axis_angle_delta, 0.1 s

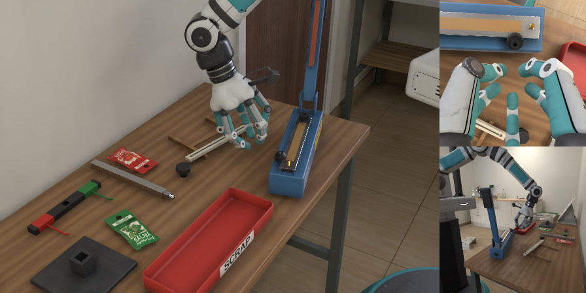R 392 413 110, -33 -21 -92, 25 92 -30, 36, tips 0 -26 146, 24 -8 146, 16 21 146, -16 21 147, -24 -8 146. Base. Camera -346 1079 731, 66 -52 -54, -63 -78 -3

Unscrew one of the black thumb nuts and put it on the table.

position: -2.2 -1.3 0.2; rotation: -0.68 0.71 -0.17 7.4; thumb: 0.0 0.1 0.0; index: 0.0 0.0 0.0; middle: 0.0 0.0 0.0; ring: 0.0 0.0 0.0; little: 0.0 0.0 0.0
base: 0.0 0.0 0.0
